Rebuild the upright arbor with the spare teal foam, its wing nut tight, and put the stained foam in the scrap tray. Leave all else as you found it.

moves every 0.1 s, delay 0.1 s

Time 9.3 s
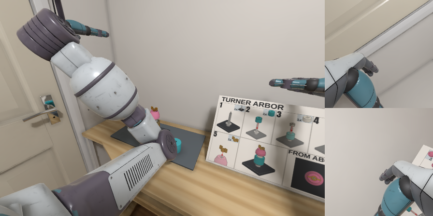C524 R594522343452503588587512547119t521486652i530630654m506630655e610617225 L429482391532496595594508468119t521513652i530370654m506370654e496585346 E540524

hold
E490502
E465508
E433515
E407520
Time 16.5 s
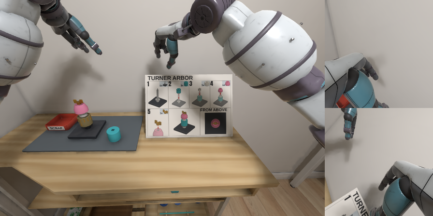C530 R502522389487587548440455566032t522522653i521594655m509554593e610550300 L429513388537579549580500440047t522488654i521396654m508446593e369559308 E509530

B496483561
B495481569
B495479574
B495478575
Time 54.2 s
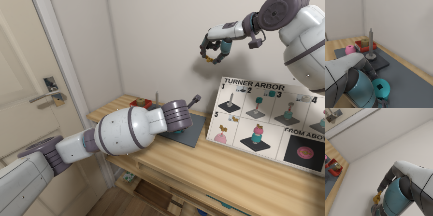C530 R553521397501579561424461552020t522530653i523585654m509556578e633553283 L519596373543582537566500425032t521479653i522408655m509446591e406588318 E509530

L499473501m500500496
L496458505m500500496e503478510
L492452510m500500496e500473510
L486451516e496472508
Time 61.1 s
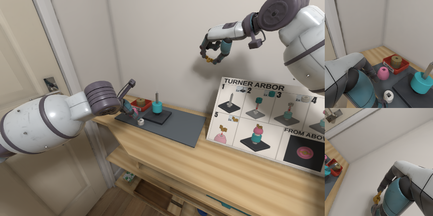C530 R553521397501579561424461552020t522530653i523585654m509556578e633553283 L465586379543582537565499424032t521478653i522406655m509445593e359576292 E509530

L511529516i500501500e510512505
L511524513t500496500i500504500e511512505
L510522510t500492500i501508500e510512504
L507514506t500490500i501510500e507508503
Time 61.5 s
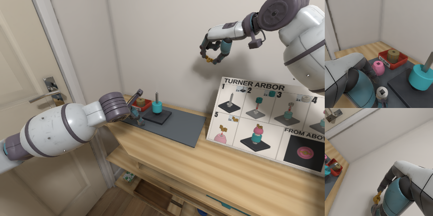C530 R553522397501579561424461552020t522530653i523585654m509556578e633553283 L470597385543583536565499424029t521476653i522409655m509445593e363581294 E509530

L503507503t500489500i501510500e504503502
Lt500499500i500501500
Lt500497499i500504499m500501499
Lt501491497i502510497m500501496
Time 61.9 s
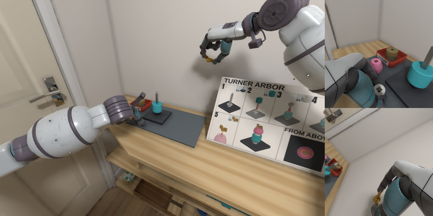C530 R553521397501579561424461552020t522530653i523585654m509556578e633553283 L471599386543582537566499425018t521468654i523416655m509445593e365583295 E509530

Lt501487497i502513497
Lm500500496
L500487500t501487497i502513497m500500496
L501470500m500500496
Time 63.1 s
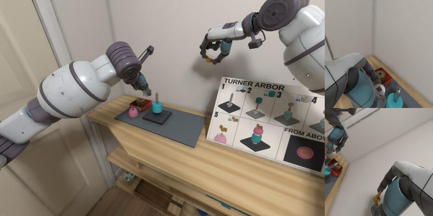C530 R553522397501579561424461552020t522530653i523585654m509556578e633553283 L482558395543582537565499424015t521467653i524418654m509446579e380568312 E509530

L531492525
L521507517
L509511508
hold
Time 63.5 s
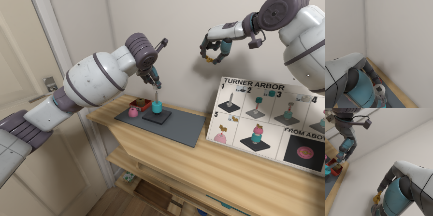C530 R553522397501579561424461552020t522530653i523585654m509556578e633553283 L493556403543583536565499424016t521467653i524418654m509444579e393565321 E509530

hold
L500500500
hold
L501502500
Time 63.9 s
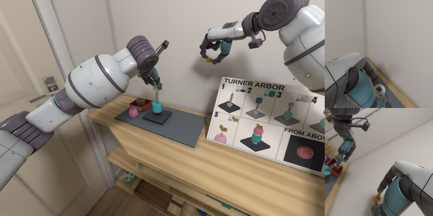C530 R553521397501579561424461552020t522530653i523585654m509556578e633553283 L493557404543582537566500424016t521467653i524418654m509444579e394566321 E509530

L501503499500499500500
L501504499t502487497
L500505500
L500506500
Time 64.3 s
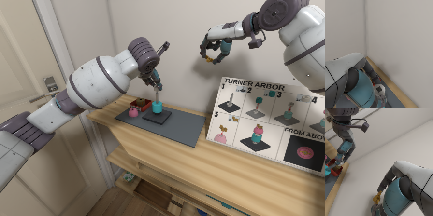C530 R553521397501579561424461552020t522530653i523585654m509556578e633553283 L493558404543582537566500425016t522467653i524418654m509444579e394567321 E509530

L500507500
L500506500
L500506500
L500505500
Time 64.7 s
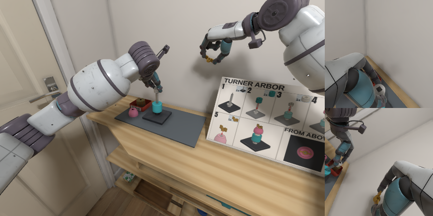C530 R553521397501579561424461552020t522530653i523585654m509556578e633553283 L493561404543582537566500425016t522467653i524418654m509444579e394568320 E509530

L500506500
L500506500
L500506500
L500504500
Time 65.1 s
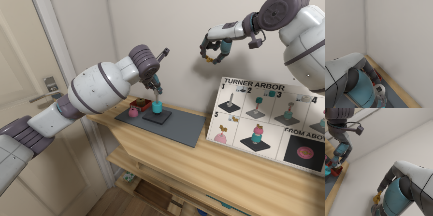C530 R553521397501579561424461552020t522530653i523585654m509556578e633553283 L493563404543582537566500425016t522467653i524418654m509444579e393570320 E509530

hold
hold
L500513500e496503497
L500526501e494510494
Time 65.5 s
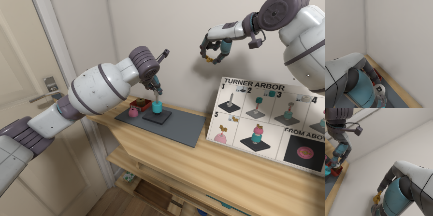C530 R553521397501579561424461552020t522530653i523585654m509556578e633553283 L493564404543582537566500425016t522467653i524418654m509444579e393570320 E509530

L500532501e495514493
L500527500t502491498i501509498e496513494
L500518500t501497499i500503499e497508496
L500508500t500501500i500499500
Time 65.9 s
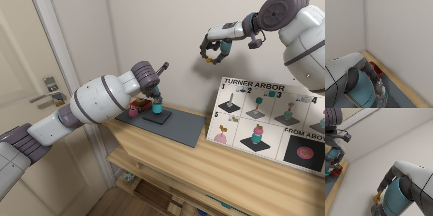C530 R553522397501579561424461552020t522530653i523585654m509556578e633553283 L493576404543583537566500425016t522467653i523418654m509444579e391575317 E509530

hold
Li500499500
Lt500501500i500499500
Lt500503500i500497500
Lt500502500i500499500m500501502
L496491496t500504500i499496500m500501503
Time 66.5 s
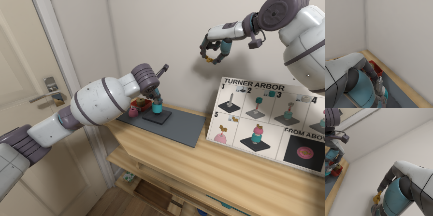C530 R553522397501579561424461552020t522530653i523585654m509556578e633553283 L493577404543582537566500425021t522470653i523414655m509444579e391576317 E509530

L489480491t500507500i499493500m500501507
L481475488t500510500i499490500m500500507
L474479487t500511500i499489500m499500508
L466492491500500500500t500511500i499489500m499500506e470493484
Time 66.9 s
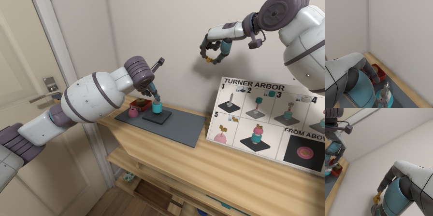C530 R553522397501579561424461552020t522530653i523585654m509556578e633553283 L488570400543582537566500425033t521479653i522406655m509445587e387574316 E509530

L460507496501500499500m500501505e463499476
L457518499i500496500e461504471
L456521500m500500501e461505468
L455521500i500499500e463502467
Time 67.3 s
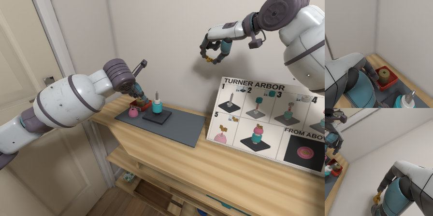C530 R553521397501579561424461552020t522530653i523585654m509556578e633553283 L471573398543582538566500425046t522487653i521397655m509446593e373573306 E509530

L456521500501501499500e464500466
L461519499
L467516499
L479510500
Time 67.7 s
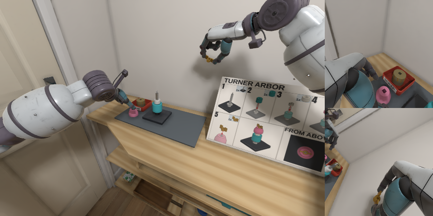C530 R553521397501579561424461552020t522530653i523585654m509556578e633553283 L453581398544581538566500424047t521488653i521396655m508446593e359573293 E509530

hold
hold
hold
L505512509
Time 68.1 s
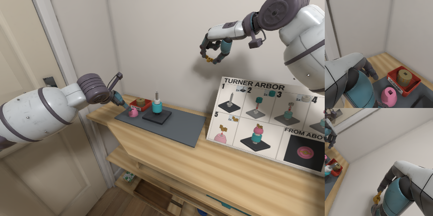C530 R553521397501579561424461552020t522530653i523585654m509556578e633553283 L450583398544581539566500424047t521488653i521396655m508446593e355573288 E509530

L509525516500499500500
L512531518e514514509
L512527516t500497500i500502500e512511508
L511523513t500494500i500505500
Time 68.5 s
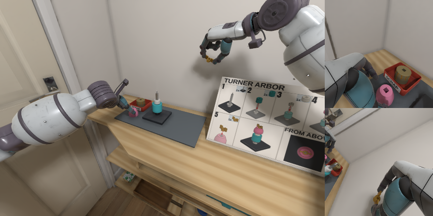C530 R553522397501579561424461552020t522530653i523585654m509556578e633553283 L454593404544581539566500425047t521488653i521396655m508446593e359577291 E509530

L510520509t500491500i500508500
L506512505t500489500i501510500
L502504502t500489500i501511500
Lt500501500i500501500
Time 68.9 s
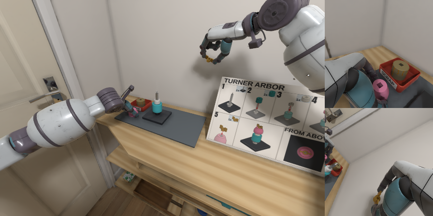C530 R553521397501579561424461552020t522530653i523585654m509556578e633553283 L457600408544581539566500425033t521478653i522405655m508446593e363581294 E509530

Lt500497499i500505499m500500498
Lt501491498i501510498m500501496
Lt501487498i501512498
L500498500t501485498i501514498m500500496
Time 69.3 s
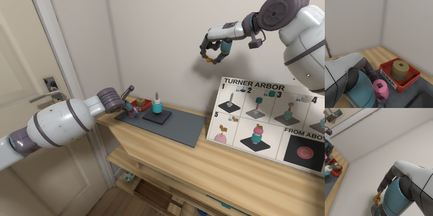C530 R553521397501579561424461552020t522530653i523585654m509556578e633553283 L457600408544581539566500425031t521478653i522407654m508446590e363581294 E509530

L501485500i502514498m500500496
L502469500m500500496
L506456499m500500496e505484512
L512452498e510482517
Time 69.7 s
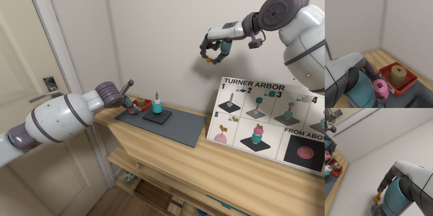C530 R553521397501579561424461552020t522530653i523585654m509556578e633553283 L458591408544581539566500425031t521477653i522407654m508446585e364580295 E509530

L520452498m501500496e516484521
L526455498e521486524
L529456498m500499497e523485525
L530457497500501500500
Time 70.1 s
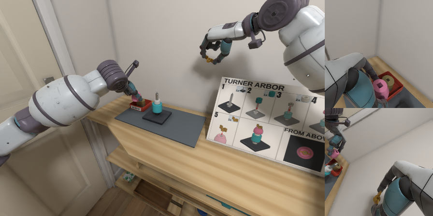C530 R553522397501579561424461552020t522530653i523585654m509556578e633553283 L466571407544581539566500425031t521477653i522407654m509446580e370573303 E509530

L533460496
L538466496
L542478496e534488524
L543489496
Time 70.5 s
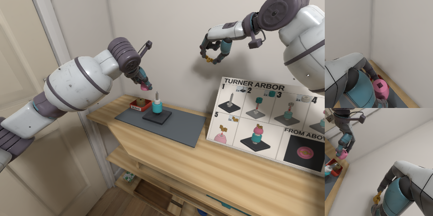C530 R553521397501579561424461552020t522530653i523585654m509556578e633553283 L481555405545581539566500424031t521477653i522407654m509445579e382567314 E509530

L532502497
L518510498
L506509500
hold
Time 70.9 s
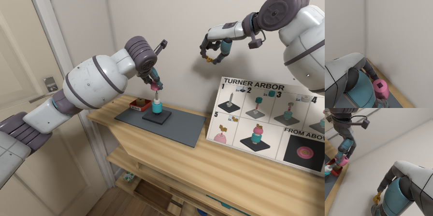C530 R553522397501579561424461552020t522530653i523585654m509556578e633553283 L493556404544581539566500425031t521477653i522407654m509445579e392566320 E509530

L500501500
hold
hold
hold
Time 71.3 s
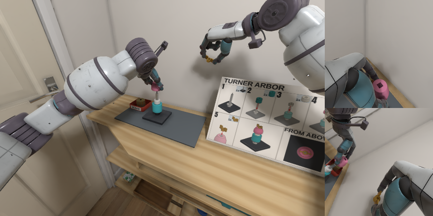C530 R553522397501579561424461552020t522530653i523585654m509556578e633553283 L493557404544581539566500425031t521477653i522407654m509445579e393567320 E509530

L500501499
L500502499500499500500
L501504499
L501506500
L500506500
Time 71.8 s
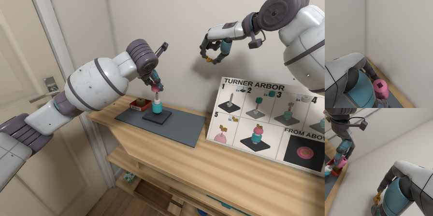C530 R553522397501579561424461552020t522530653i523585654m509556578e633553283 L493558404544581539566500425031t521477653i522407654m509445579e393568320 E509530

L500505500
L500505500
L500506500
L500506500
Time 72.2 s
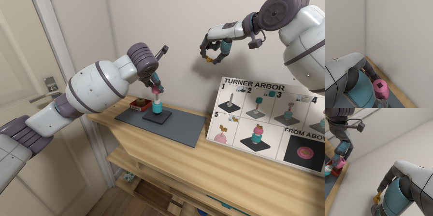C530 R553522397501579561424461552020t522530653i523585654m509556578e633553283 L493561404544581539566500425031t521477653i522407654m509445579e393569320 E509530

Rt503514497 L500506500
L500506500e498499499
L500506500
L500504500
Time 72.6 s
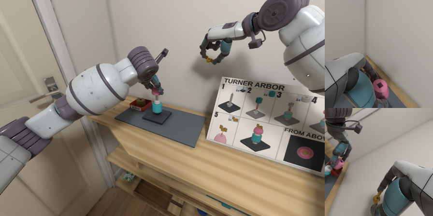C530 R553522397501579561424461552020t523530653i523585654m509556578e633553283 L493563404544581539566500425031t522477653i522407654m509445579e392570319 E509530

L500504500
hold
hold
hold
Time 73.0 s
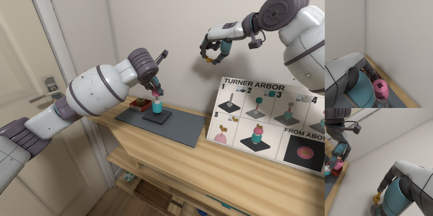C530 R553522397501579561424461552020t523530653i523585654m509556578e633553283 L493564404544581539566500425031t521477653i522407654m509445579e392570319 E509530

L500508500
L500516500
Rt500514497 L500518501
L499514500t501489499i501510499m500499499
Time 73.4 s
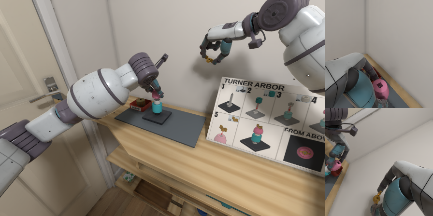C530 R553522397501579561424461552020t523530653i523585654m509556578e633553283 L493568404544581539566500425031t521477653i522407654m509445579e391572318 E509530

L499510500t500496500i500503500m500499500
L500505500t500501500i500499500m500501500
L500502501m500501501
Lt500501500i500499500
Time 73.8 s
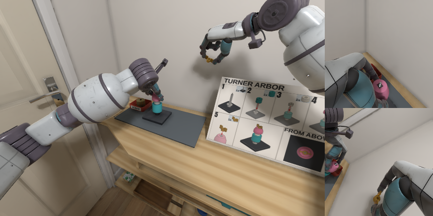C530 R553522397501579561424461552020t522530653i523585654m509556578e633553283 L493572404544581539566500425034t521479653i522405655m509445579e391575317 E509530

L500500500
Lt500502500i500497500
Lt500507500i500494500m500500504
Lt500508500i500492500m500500507
Lm500501509
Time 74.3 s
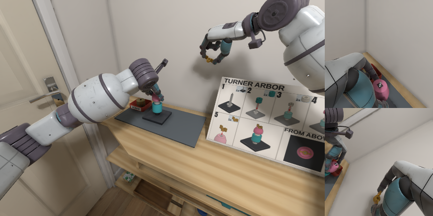C530 R553522397501579561424461552020t522530653i523585654m509556578e633553283 L493572404544581539566500425038t521482653i522402655m509445581e391575317 E509530

Lm500500507
R498501500 L499499499m500500505
R486506502495502501500 L494489495m500500503e493492499
R470513505489504502500 L486477489500499500500m500500502
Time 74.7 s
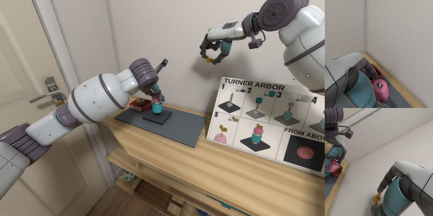C530 R553522397501579561424461552020t522530653i523585654m509556578e633554283 L493572403544581539566500425047t521488653i522397655m509446590e390575317 E509530

R456518508485505503500 L475469485500498500500
R451520509483506503500 L466470482499497500500
R450522508482506503500 L459475483499495500500m500500501e475486488
R451521508482507503500 L455481485499493501500e471487485
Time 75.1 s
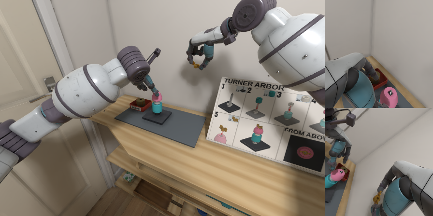C530 R537529399501590544429470564020t522530653i523585654m509556578e622551293 L484560398543581541568500427047t521488653i522397655m509446592e384569315 E509530

R451523508482507503500 L452484486499492501500e471488483
R451523509483506503500 L451486486498492501500e471490481
R451525509484505502500 L451486487498492501500e472490480
R452528508486504501500 L452487487499492501500e473490479
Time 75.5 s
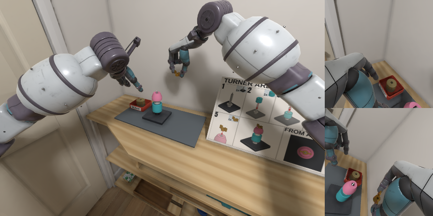C530 R516539402500598518437485576020t522530653i523585654m509556578e604548305 L464553392538581544576500435047t521488653i522397655m509446593e371564307 E509530

R458527506489502500500 L452486487499492501500e473489478
R468522504492501499500 L452487487499492501500e475489478
R482513503 L452486486499491501500e475489477
L453486486499492501500e476489476
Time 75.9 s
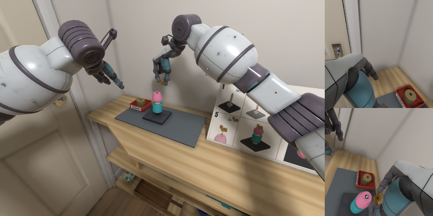C530 R499551404500600500440499580020t522530653i523585654m509556578e587547312 L443548386532582547583500444047t521488653i522397655m509446593e360560298 E509530

L459487488499493501500e479490478
R501499499 L468490491499494500500e483492482
L482495496
L493498499
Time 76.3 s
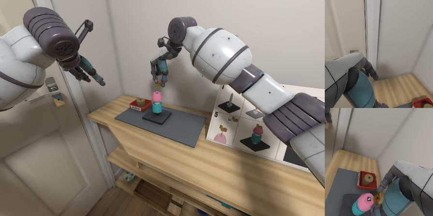C530 R497552404500600500440500580020t522530653i523585654m509556578e586548312 L425543382526583550588500453047t521488653i522397655m509446593e351556289 E509530

hold
hold
R494507502
R489514504
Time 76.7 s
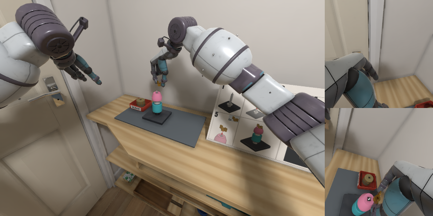C530 R497552404500600500440500580020t522530653i523585654m509556578e586547312 L423542381526583550589500454047t521488653i522396655m509446593e350556287 E509530

R490517504
R496513502
R500506500
R501501500
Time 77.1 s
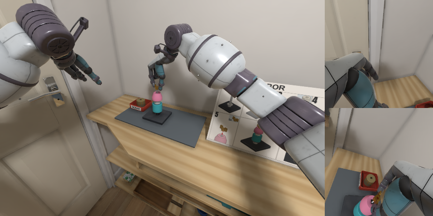C530 R494558405500600500440500580020t522530653i523585654m509556578e584550312 L423542381526583550589500454047t521488653i522396655m509446593e350555287 E509530

hold
hold
hold
R499501500
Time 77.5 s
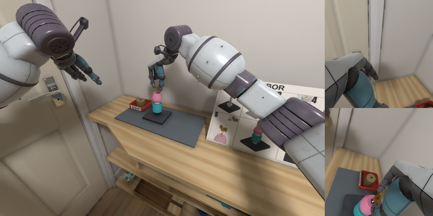C530 R494558405500600500440500580020t522530653i523585654m509556578e584551313 L423542381526583550589500454047t521488653i522396655m509446593e350556287 E509530

R499502500
R499503500
R500504500
R500504500
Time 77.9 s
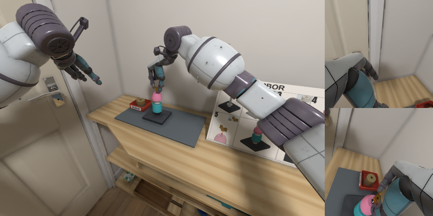C530 R493559405500600500440500580020t522530653i523585654m509556578e584551313 L423542381526583550589500454047t521488653i522396655m509446593e350556287 E509530

R500504500t500514497
R500505500e503499499
R500505500e503499499
R500502500
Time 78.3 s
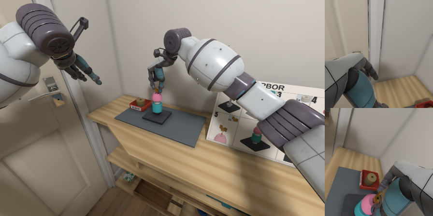C530 R493561405500600500440500580020t521530653i523585654m509556578e584552312 L423542381526583550589500454047t521488653i522396655m509446593e350556287 E509530

R500502500
R500502501
R500503501
R500500500
hold
